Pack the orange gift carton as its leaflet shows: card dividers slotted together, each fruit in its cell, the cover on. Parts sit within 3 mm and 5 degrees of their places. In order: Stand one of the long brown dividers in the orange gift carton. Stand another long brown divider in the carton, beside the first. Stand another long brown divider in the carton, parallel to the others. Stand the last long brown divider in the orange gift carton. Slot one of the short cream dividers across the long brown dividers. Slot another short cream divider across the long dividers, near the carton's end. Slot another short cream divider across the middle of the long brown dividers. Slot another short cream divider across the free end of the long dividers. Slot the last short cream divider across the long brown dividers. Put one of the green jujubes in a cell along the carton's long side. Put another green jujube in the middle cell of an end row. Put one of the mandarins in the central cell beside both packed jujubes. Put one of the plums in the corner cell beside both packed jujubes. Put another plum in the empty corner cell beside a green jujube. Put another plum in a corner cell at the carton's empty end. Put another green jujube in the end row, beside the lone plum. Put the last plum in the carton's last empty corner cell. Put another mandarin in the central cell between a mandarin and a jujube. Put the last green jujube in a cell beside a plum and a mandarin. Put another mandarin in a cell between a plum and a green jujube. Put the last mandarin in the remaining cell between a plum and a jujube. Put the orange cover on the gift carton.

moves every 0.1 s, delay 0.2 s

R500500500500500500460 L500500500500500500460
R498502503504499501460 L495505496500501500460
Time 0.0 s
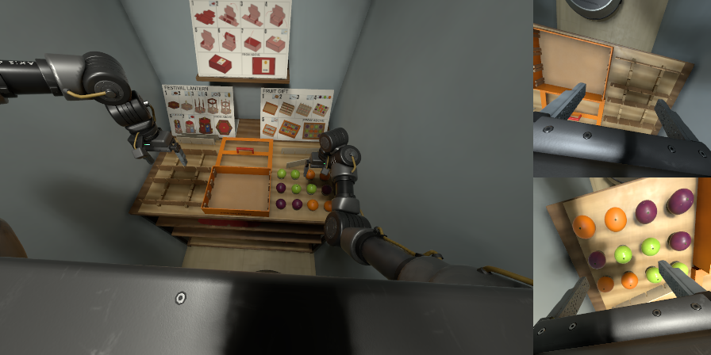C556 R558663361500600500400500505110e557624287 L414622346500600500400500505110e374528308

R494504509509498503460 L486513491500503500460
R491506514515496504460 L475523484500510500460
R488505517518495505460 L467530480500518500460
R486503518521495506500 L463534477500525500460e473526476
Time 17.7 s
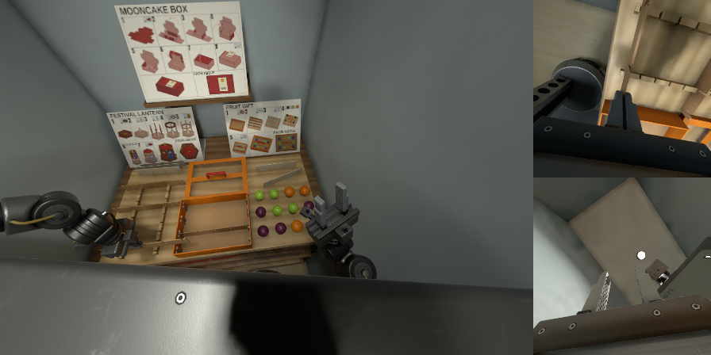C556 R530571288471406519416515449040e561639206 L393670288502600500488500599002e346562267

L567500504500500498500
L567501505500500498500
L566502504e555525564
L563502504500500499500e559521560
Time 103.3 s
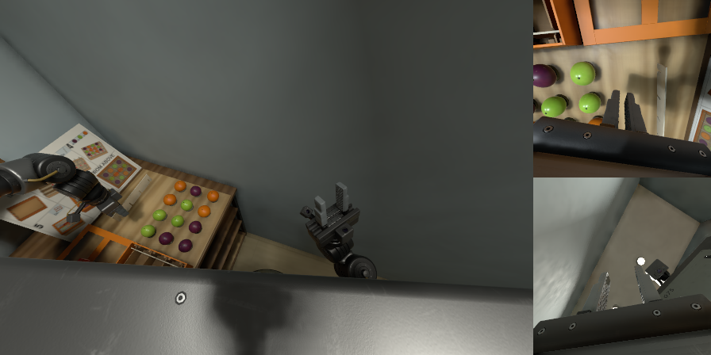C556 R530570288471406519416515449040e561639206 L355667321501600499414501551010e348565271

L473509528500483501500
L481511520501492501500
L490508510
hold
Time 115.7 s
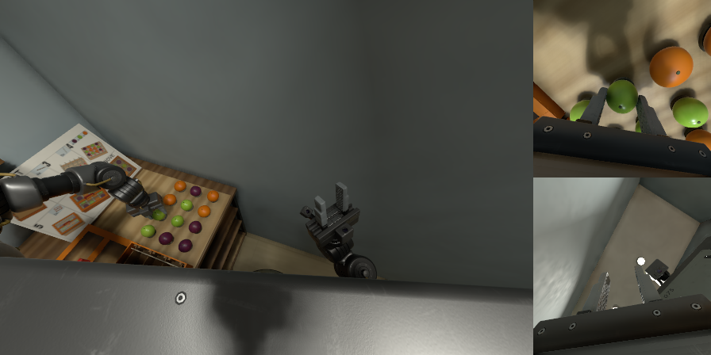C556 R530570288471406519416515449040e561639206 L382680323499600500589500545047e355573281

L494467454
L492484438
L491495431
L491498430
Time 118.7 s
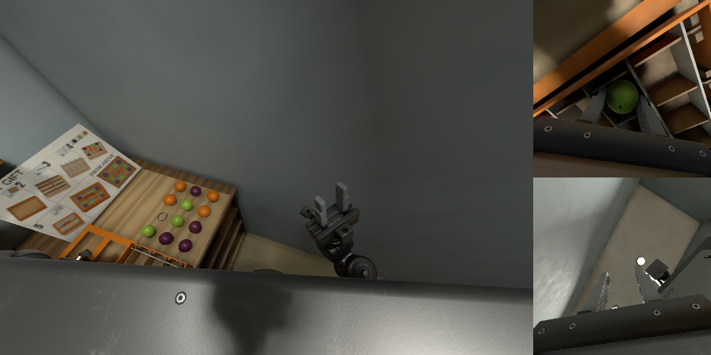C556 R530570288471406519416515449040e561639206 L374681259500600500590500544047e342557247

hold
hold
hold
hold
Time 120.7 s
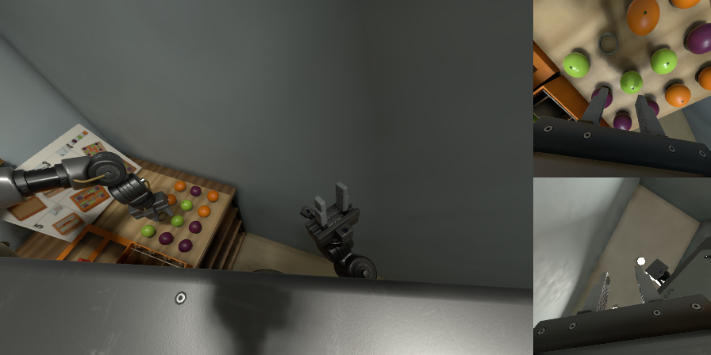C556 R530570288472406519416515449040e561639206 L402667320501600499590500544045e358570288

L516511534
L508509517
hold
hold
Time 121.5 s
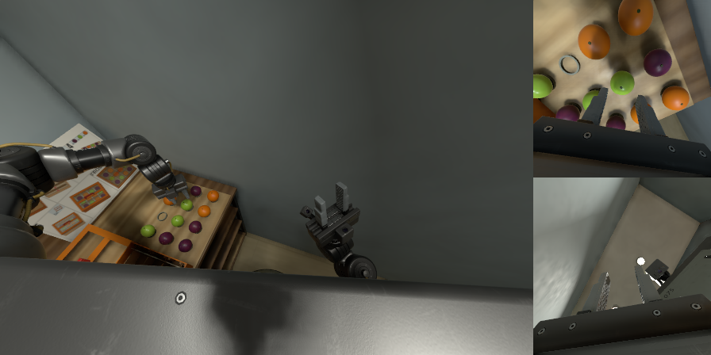C556 R530570288471406519416515449040e561639206 L409670335500600499590500544045e368573300

L499527498
L499526500501499500500
L500524500
L500520500
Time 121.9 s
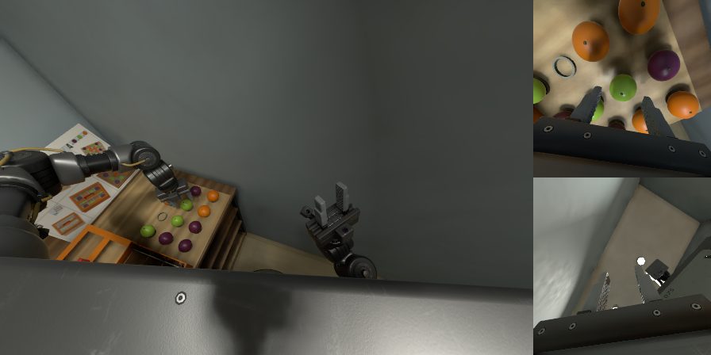C556 R530570288471406519416515449040e561639206 L408679335500600499589501545064e370578300

L501512500
hold
L500500500
hold
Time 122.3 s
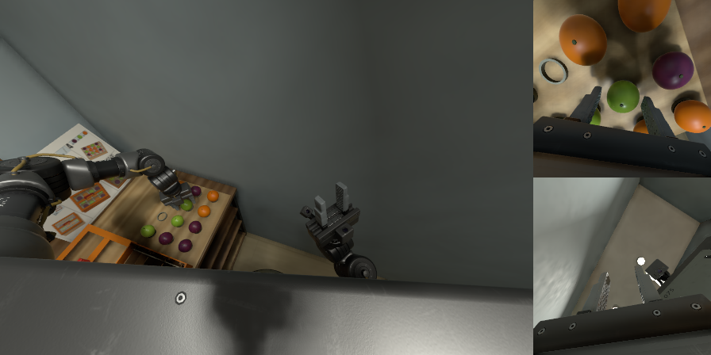C556 R530570288471406519416515449040e561639206 L408685335500600500589500545064e372581300

hold
L500500500500500500479
hold
hold
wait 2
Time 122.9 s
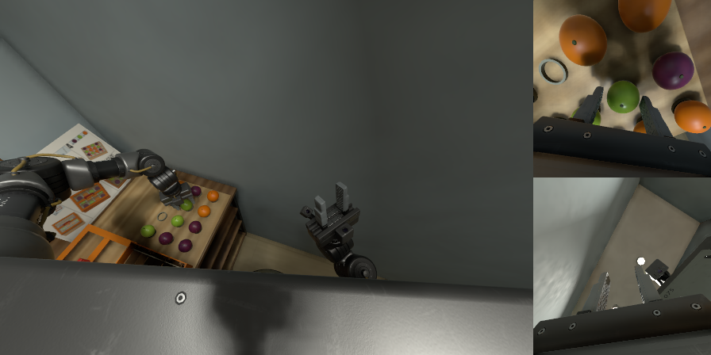C556 R530570288471406519416515449040e561639206 L408685335500600500589500545048e372581300

hold
L499492499500500500494
L499477499
L499461495
L498450485
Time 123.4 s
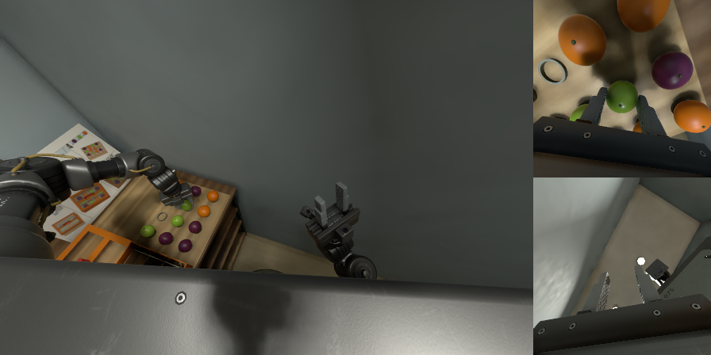C556 R530570288471406519416515449040e561639206 L408683335500600500589500545047e370579300

L494455467
L490471449
L486488435e471487463
L485497429
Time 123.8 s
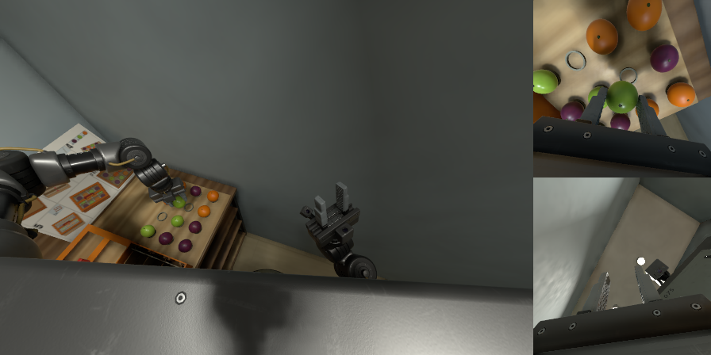C556 R530570288472406519416515449040e561639206 L407666327500600501589500545047e361571292

L485499429
L486500429
L486500431
L487500431
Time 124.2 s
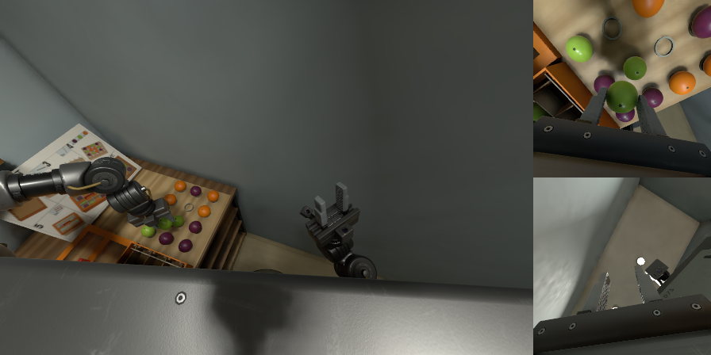C556 R530570288471406519416515449040e561639206 L401665300499600500589500545047e351567276

L488502439
L490505452
L494506470
L497503486
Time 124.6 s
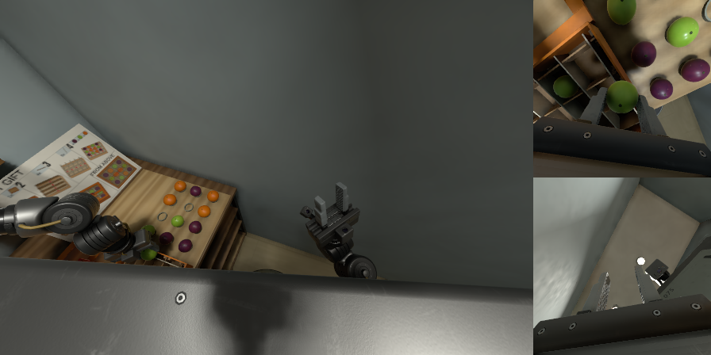C556 R530570288471406519416515449040e561639206 L396665275500600500589500545047e344563259

hold
hold
hold
L502509500
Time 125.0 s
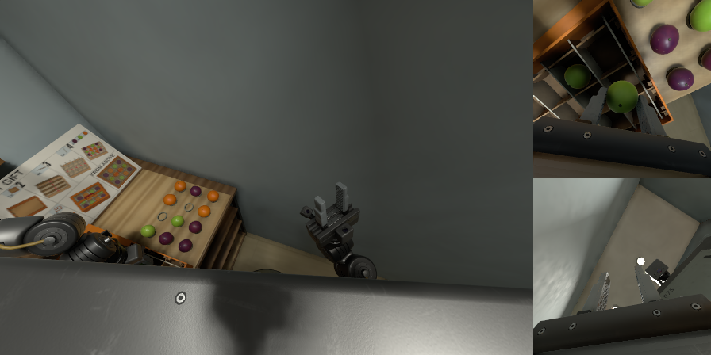C556 R530570288471406519416515449040e561639206 L395667269500600500589500545047e344562256

L502518500
L502524500
L500524501
L500521500
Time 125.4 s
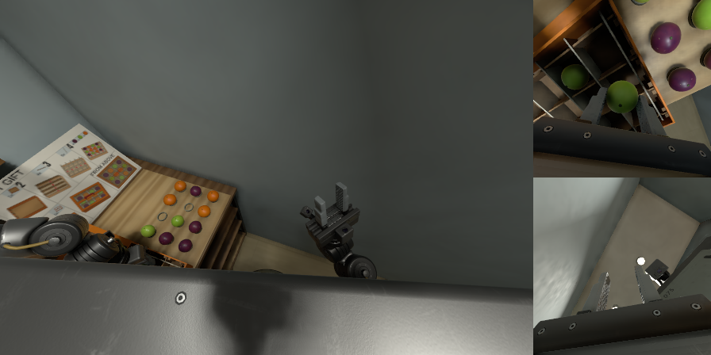C556 R530570288471406519416515449040e561639206 L395672270500600500589500545047e345565258

L500517499500501500500
L500514499
L500512500
Le502503505
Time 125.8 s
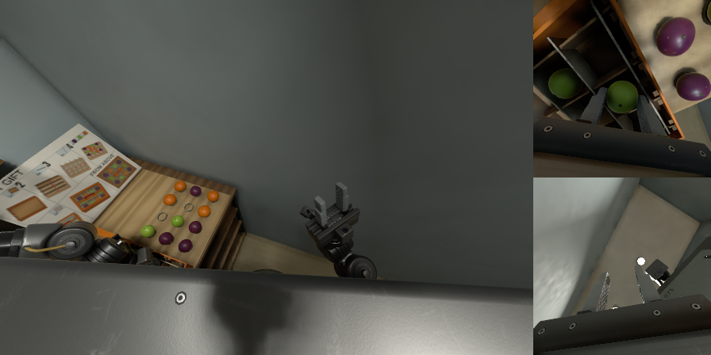C556 R530570288471406519416515449040e561639206 L395680270500600500590500544047e346570260

hold
hold
L500500500
L500500500
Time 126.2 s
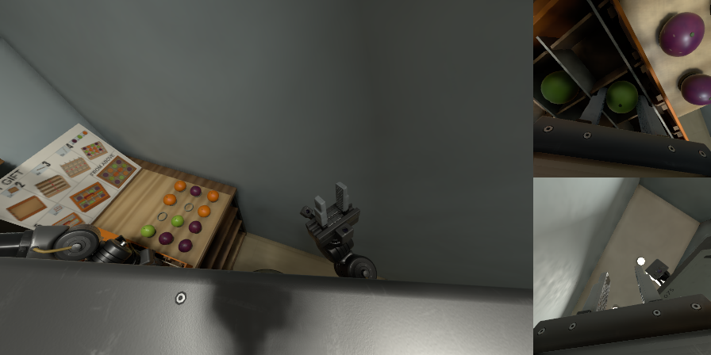C556 R530570288471406519416515449040e561639206 L395681270500600500590500544047e346570261

L500500500500500500510
L500500500500500500503
hold
hold
hold
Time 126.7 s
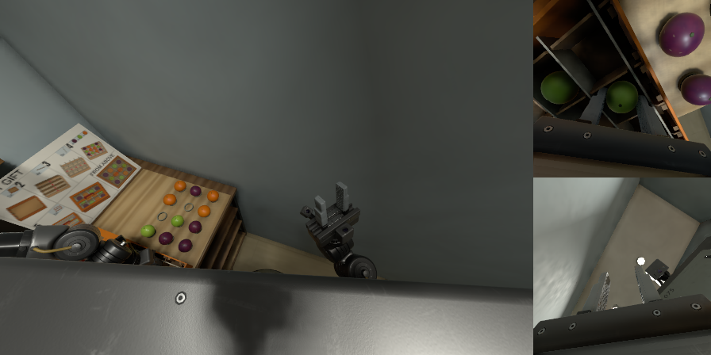C556 R530570288471406519416515449040e561639206 L395681270500600500590500544051e346570261

hold
hold
L500486500500500500495
L500472503
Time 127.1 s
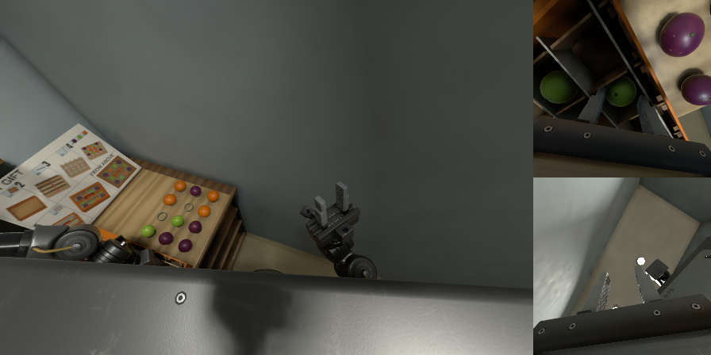C556 R530570288471406519416515449040e561639206 L395681270500600500590500544050e346570261

L500463517
L500465534
L499476552
L498488563
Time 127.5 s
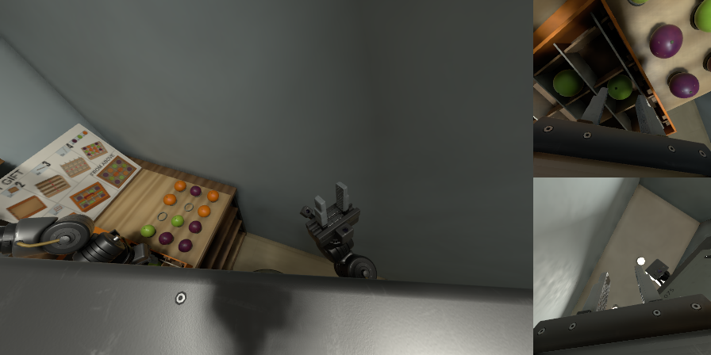C556 R530570288471406519416515449040e561639206 L395670276500600500590500544045e345564261

L498497567499499500500
L499500568e515505539
L499500567
L499500567
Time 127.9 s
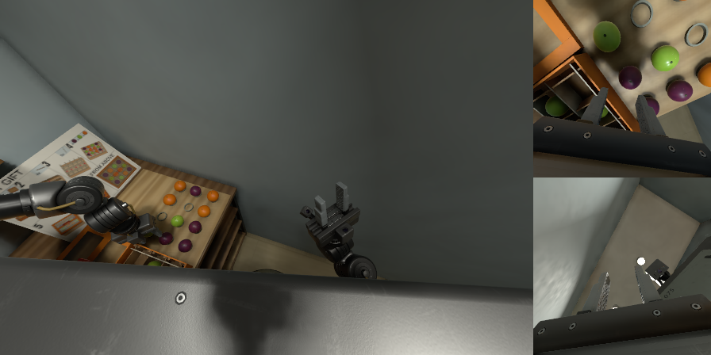C556 R530570288471406519416515449040e561639206 L395667300500600499589500545045e349566273

L499500567
L499500567
L498500568
L498500567
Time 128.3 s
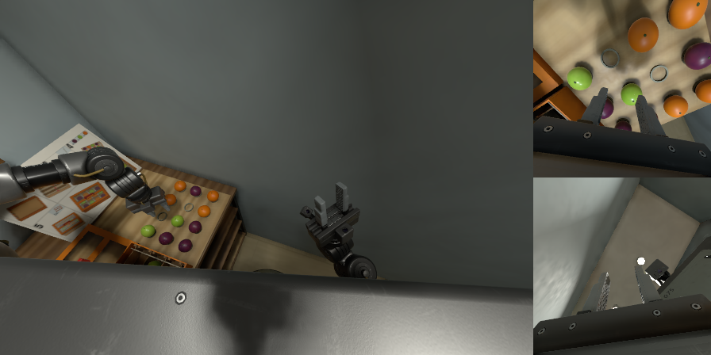C556 R530570288471406519416515449040e561639206 L394667326500600499589500545045e357569288

L498501566
L499503562
L499508550
L499512534
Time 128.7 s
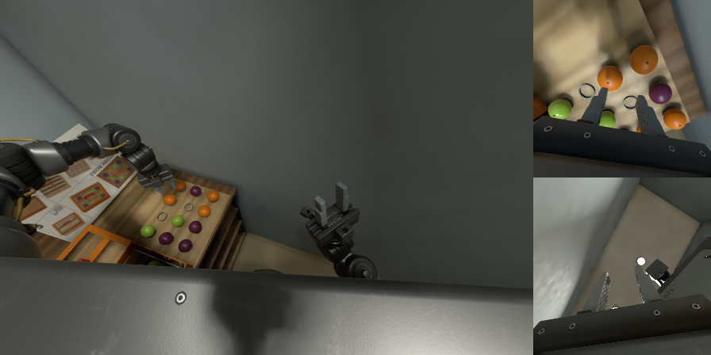C556 R530570288471406519416515449040e561639206 L393668354501600499589500545045e370571303

L499510517
hold
hold
hold
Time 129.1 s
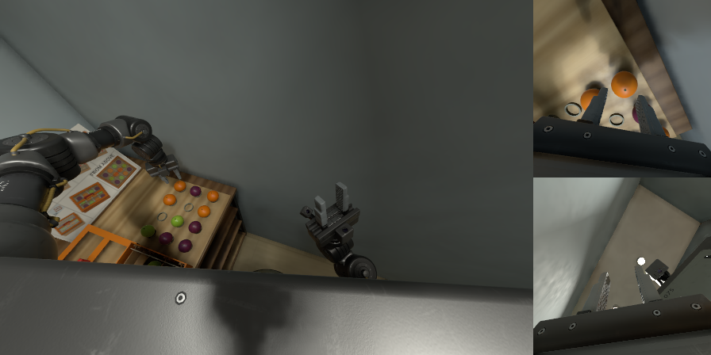C556 R530570288472406519416515449040e561639206 L393671361500600499589500545045e378573309

hold
L502510500500500500523
L504519500
L504526499
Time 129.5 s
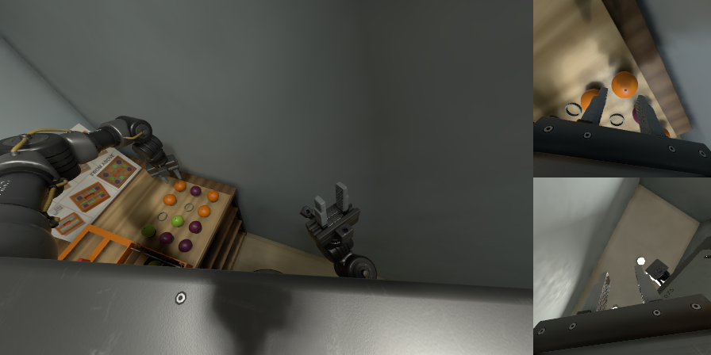C556 R530570288471406519416515449040e561639206 L393673361500600499589500545045e378574310

L502526499
L501524499
L500520499
L500512501
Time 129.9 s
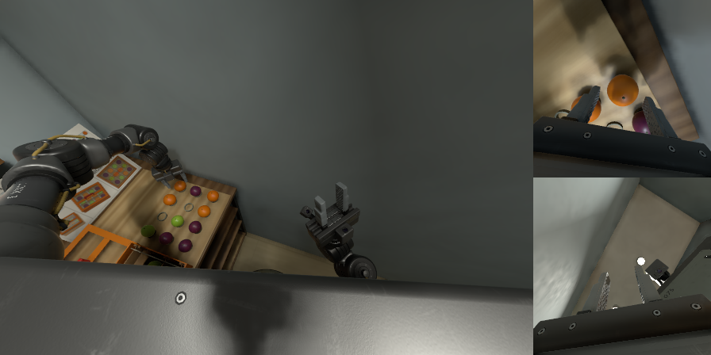C556 R530570288471406519416515449040e561639206 L394682360500600499589500545068e383580311

hold
hold
hold
L500500500501500500477
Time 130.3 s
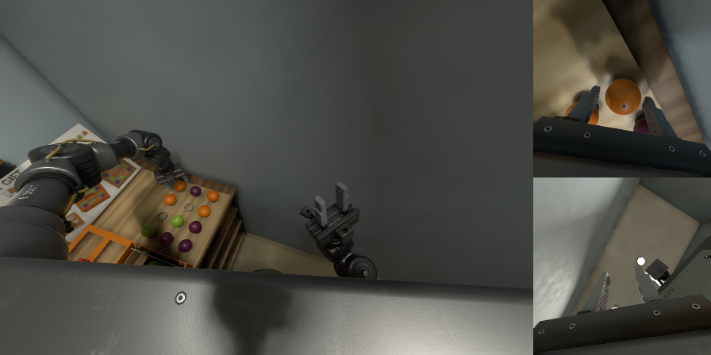C556 R530570288471406519416515449040e561639206 L394685360500600499589500545068e384582311

hold
hold
L500499499
L500497499
L500484500
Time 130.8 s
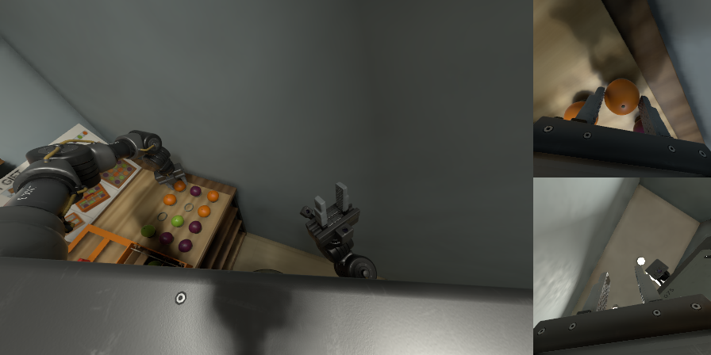C556 R530570288471406519416515449040e561639206 L394685360500600500589500545053e384582310

L500469499e486478500
L500454490500500500490
L499451476
L498462457
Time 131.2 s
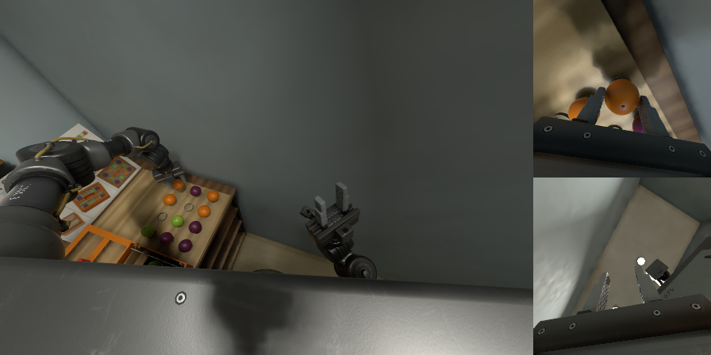C556 R530570288471406519416515449040e561639206 L394677360500600500589500545053e378575309

L497479440
L496493430
L497498429
L497500428
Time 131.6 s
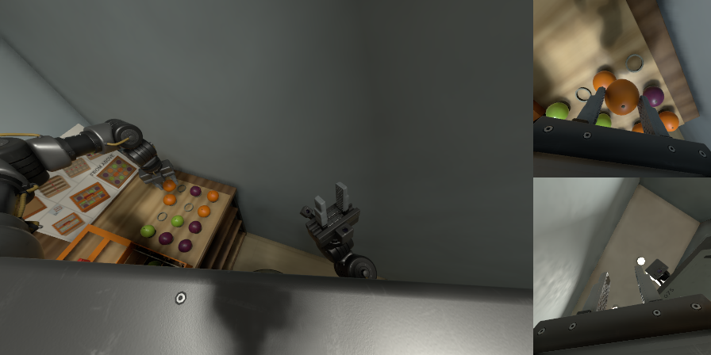C556 R530570288471406519416515449040e561639206 L393664339500600501589500545052e362568295

L498500427
L497500427
L497500428
L497500429
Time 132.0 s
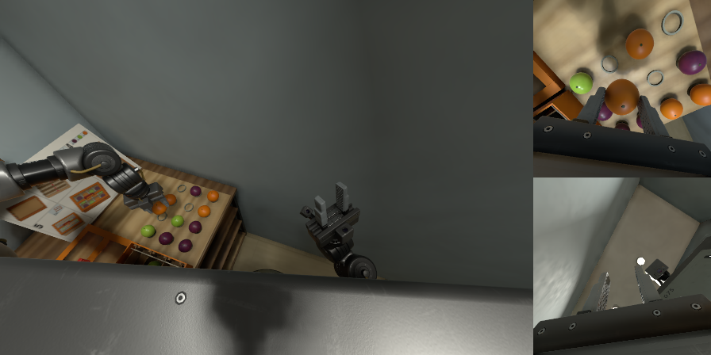C556 R530570288471406519416515449040e561639206 L392664315500600501589500545052e351566277

L497500428
L497499429
L498499429
L498500430
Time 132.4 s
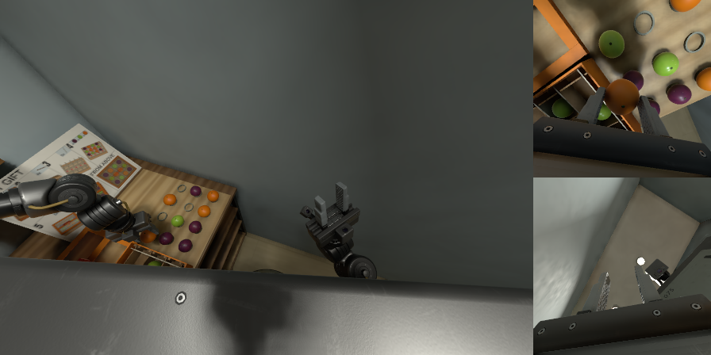C556 R530570288471406519416515449040e561639206 L391664288500600500589500545052e345562260

L497501432
L497503444
L498505460
L499505479
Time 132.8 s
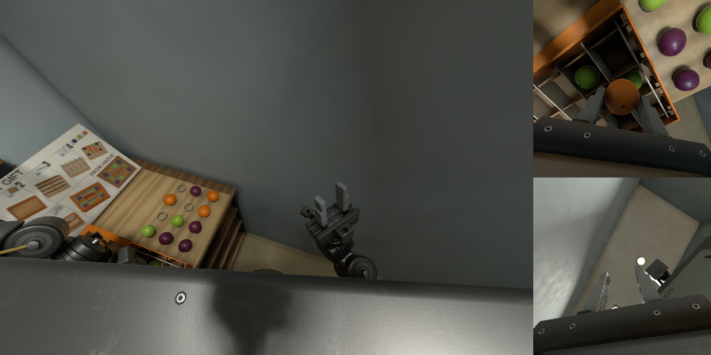C556 R530570288471406519416515449040e561639206 L390665261500600500589500545052e341554247

L499502492
hold
hold
hold
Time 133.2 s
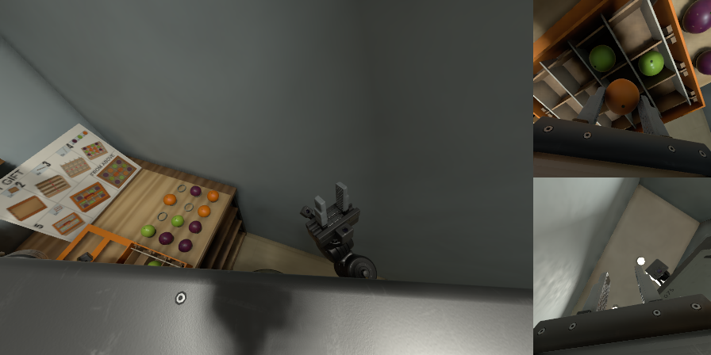C556 R530570288471406519416515449040e561639206 L389666253500600500589500545052e341553244

L501509500
L502519500
L501524500
L500523500
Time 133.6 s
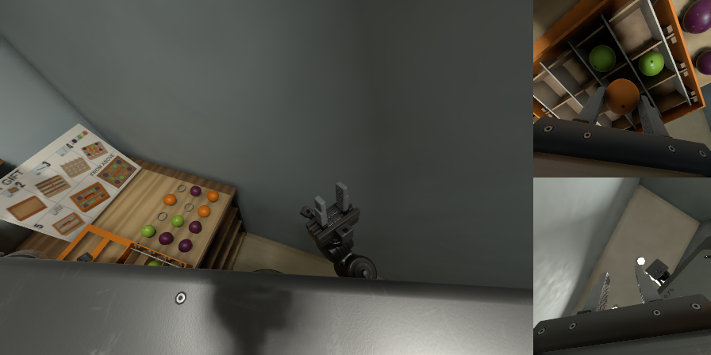C556 R530570288471406519416515449040e561639206 L390668254500600500589500545052e341555246

L500519500
L501516500
L501509499
hold
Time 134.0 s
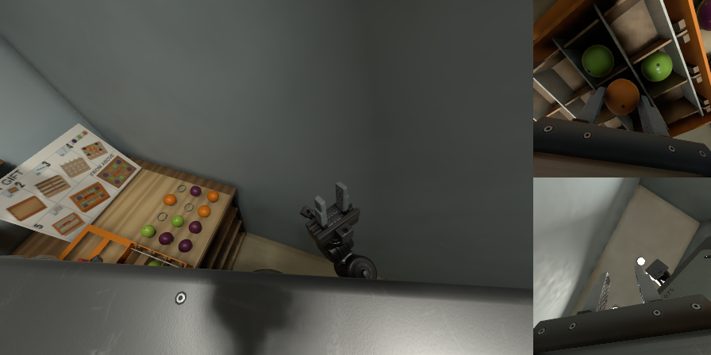C556 R530570288471406519416515449040e561639206 L390678254500600500589500545052e343562249

L500500500
hold
hold
L500500500499500500510
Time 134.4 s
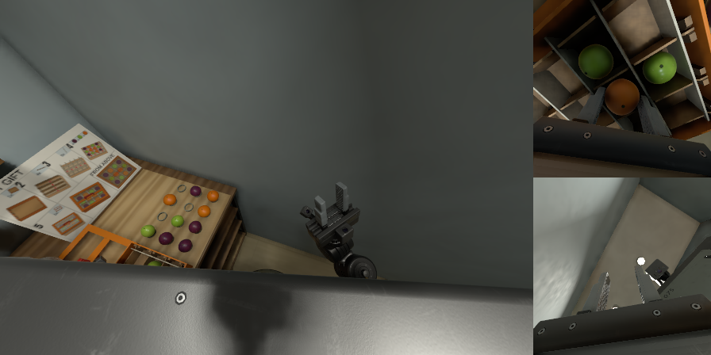C556 R530570288471406519416515449040e561639206 L390679253500600500589500545052e343563250

L500500500499500500503
L501491501
L501477502
L505469515
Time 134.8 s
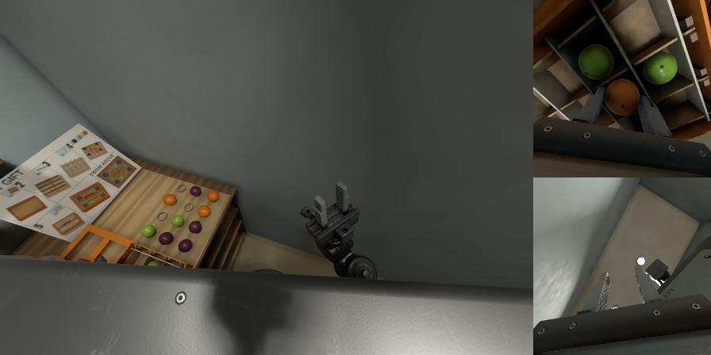C556 R530570288471406519416515449040e561639206 L390679253500600499589500545055e343562250

L510471537
L515481558e506512533
L516491570e512520550
L517498573
